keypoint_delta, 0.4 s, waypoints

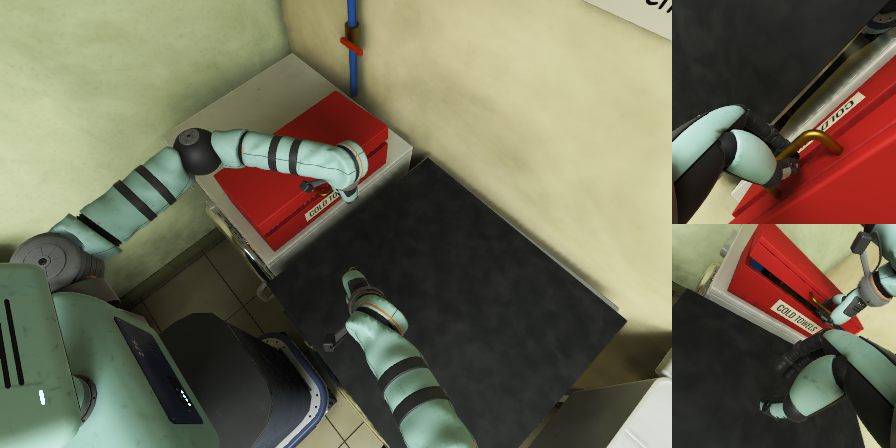R -10 701 176, 0 100 0, -23 0 97, 30, tips 13 18 105, 18 60 105, 3 61 105. L -50 713 451, -41 62 67, -54 -76 37, 0, tips 12 -35 102, 17 -42 104, 3 -43 104. Base. Camera 1693, -6 90 43, 100 7 0

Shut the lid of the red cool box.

R500500500499500504502500495t500499500i500501501m500500500 L504521496498496501497496502t502493497i500508497m500501499 B500500500
